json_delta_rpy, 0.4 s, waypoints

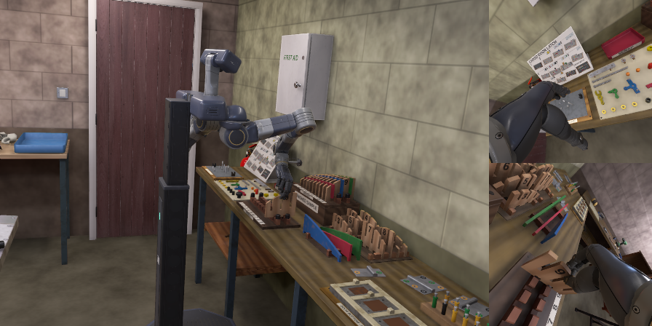R 360 -128 134, -25 -10 -96, 4 -99 9, 0, tips 15 40 124, 24 55 126, 6 55 125, -10 43 56, -22 41 51. L 221 611 288, -1 0 -100, -97 -26 1, 96, tips 15 12 123, 21 -106 124, 4 -106 125, -13 -107 122, -28 -104 102. Base. Camera -466 -1918 710, 32 92 -22, 95 -32 7

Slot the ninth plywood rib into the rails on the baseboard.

{"right": {"position": {"x": 0.1, "y": -0.7, "z": -14.7}, "rotation": {"roll": 0.1, "pitch": -0.1, "yaw": 0.0}, "thumb": {"thumb_x": 1.1, "thumb_y": 14.2, "thumb_z": -5.1}, "index": {"index_x": -1.7, "index_y": -7.6, "index_z": -3.0}, "middle": {"middle_x": -0.6, "middle_y": -6.4, "middle_z": -3.1}, "ring": {"ring_x": -0.1, "ring_y": 0.3, "ring_z": -0.1}, "little": {"little_x": 0.4, "little_y": 0.0, "little_z": -0.1}}, "left": {"position": {"x": 0.0, "y": -0.3, "z": 0.1}}, "base": {"forward": -0.2, "left": -0.1, "turn_left": 0.0}}
